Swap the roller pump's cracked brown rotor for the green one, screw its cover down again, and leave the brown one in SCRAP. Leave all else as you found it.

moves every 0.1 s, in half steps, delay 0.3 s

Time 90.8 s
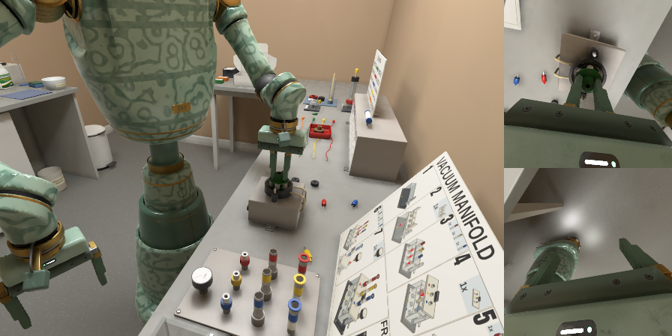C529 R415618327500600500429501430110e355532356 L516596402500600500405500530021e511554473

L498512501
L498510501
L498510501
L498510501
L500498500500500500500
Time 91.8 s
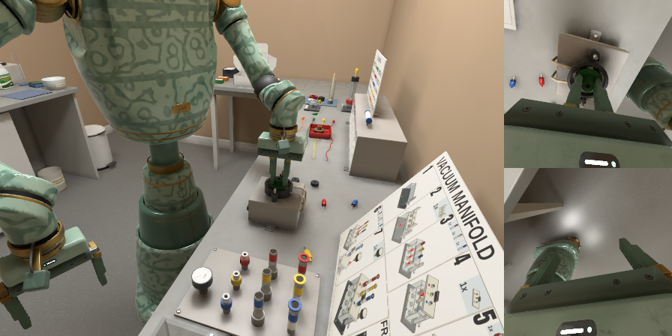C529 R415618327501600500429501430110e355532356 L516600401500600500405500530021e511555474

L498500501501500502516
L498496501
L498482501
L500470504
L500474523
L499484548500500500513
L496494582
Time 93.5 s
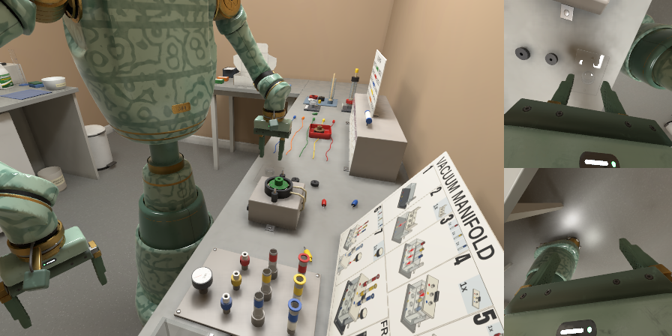C529 R415618328501600500429501430110e355532356 L514609451499600500405499530050e509557524

hold
L500500500
hold
hold
hold
L499514498499498498500
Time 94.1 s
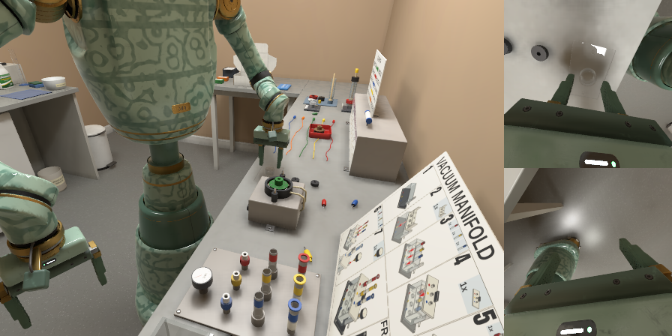C529 R415618327501600500429501430110e355532356 L514615453499600500405499530050e507557526

L499528498
L497528499
L500522500
L501512502
hold
L500500500
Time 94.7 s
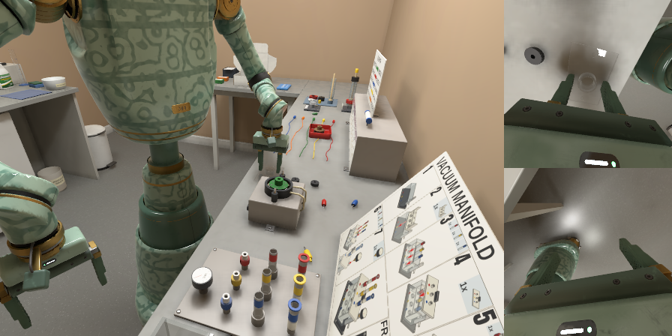C529 R415618327501600500429501430110e355532356 L514621453500600500404500529050e505559525

L500500500500500500479
hold
hold
hold
hold
L500500500500500500494
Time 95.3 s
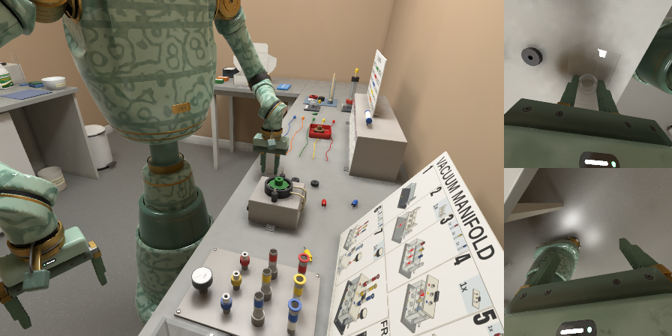C529 R415618327501600500429501430110e355532356 L514621453500600500404500530033e505559525

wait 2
L500474500
L500444496
L500416481
L499400461
L501406433e536500421
L503424409
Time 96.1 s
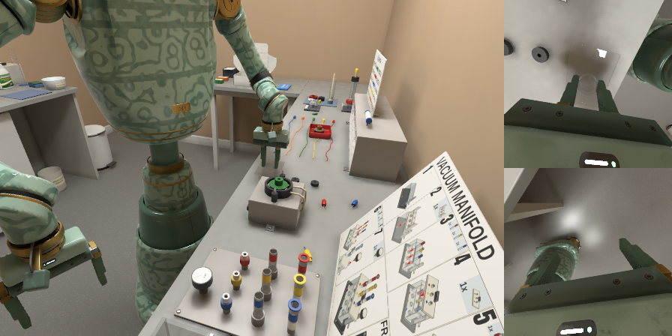C529 R415618328501600500429501430110e355532356 L514610451500600499404500529033e508557524

L504446392
L505464385
L503478383e518478384
L503488383
L503496397497502499500
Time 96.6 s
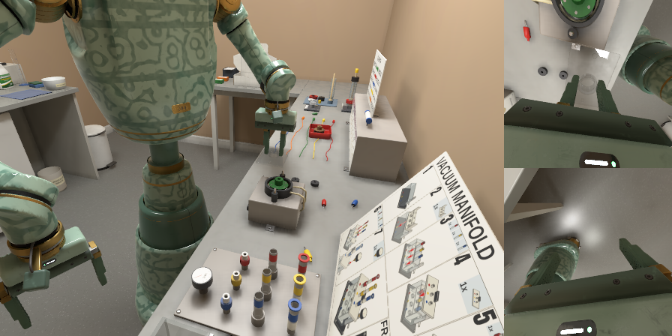C529 R415618327500600500429501430110e355532356 L515592426500600501405500530033e518555496

L502502419
L502510454
L501514483
L500512496
hold
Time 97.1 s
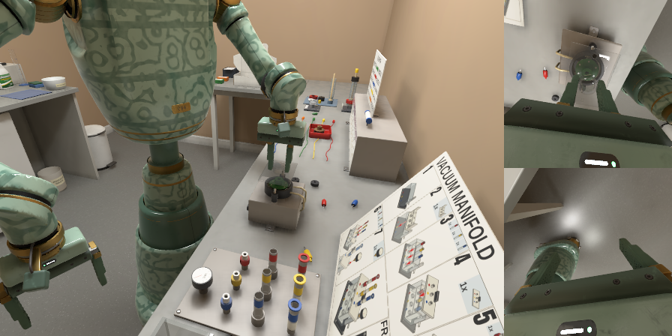C529 R415618327500600500429501430110e355532356 L515591402500600501405500531033e515551473

hold
L499498503
hold
hold
L501502502
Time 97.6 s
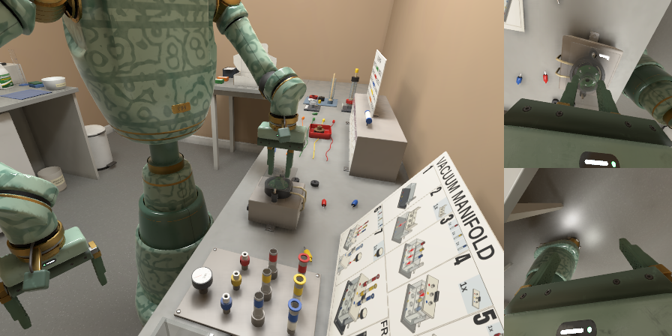C529 R415618327501600500429501430110e355532356 L515593401500600500405501531033e515552473

L501504502501500502500
L499506503
L498506501
L500510500
L500510500
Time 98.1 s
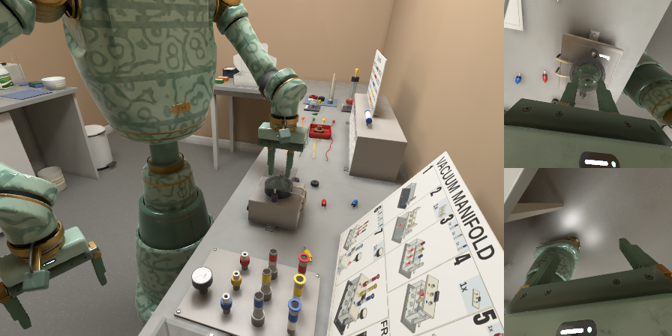C529 R415618327501600500429501430110e355532356 L515594401500600500405500531033e514552473

L499510503
L499510503
L500510500
L500510500
hold
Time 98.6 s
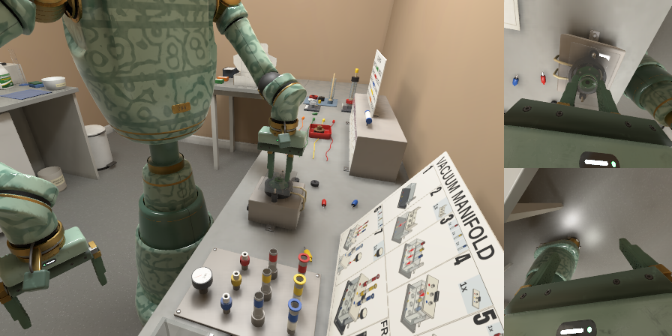C529 R415618327501600500429501430110e355532356 L515597401500600500405500531033e514553473

hold
hold
L500500500500500500500
hold
hold
hold
L501500502500500500513
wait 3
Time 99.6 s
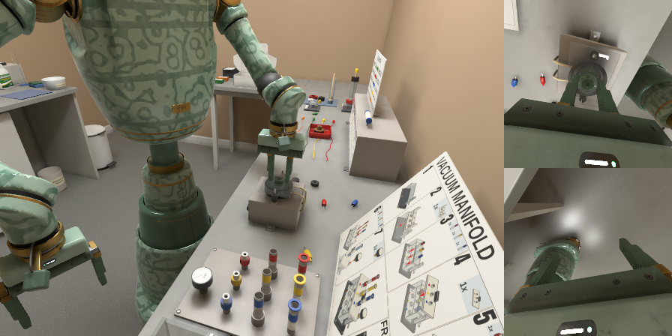C529 R415618327501600500429501430110e355532356 L515598401500600500405500531033e513553473

L498494501
L498480501
L502472508500498500500
L509476523500494500500
L520486544500486500496
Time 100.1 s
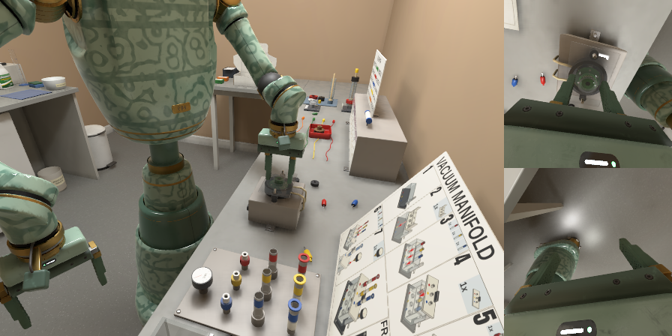C529 R415618327501600500429501430110e355532356 L515596401500600500405500531046e514552473

L536496574500470500500
L544504595500460500500
L546516603501456502500e514506599
L546530598501456502500e500508596
L542548592500456500500e490510588
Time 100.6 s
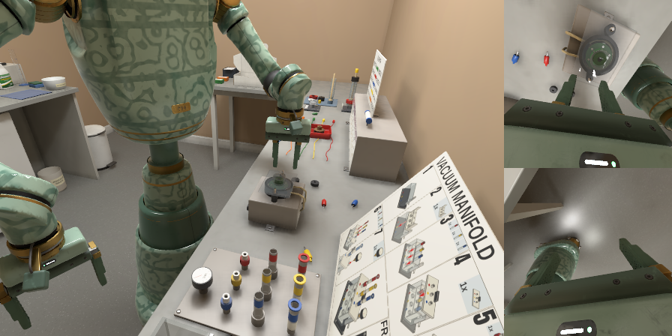C529 R415618327501600500429501430110e355532356 L523593417501600500400501510042e520552488

L535566577502456499500
L526580554502460499500
L515578533500466500500
L506558513500480500500
L500534504500492500500
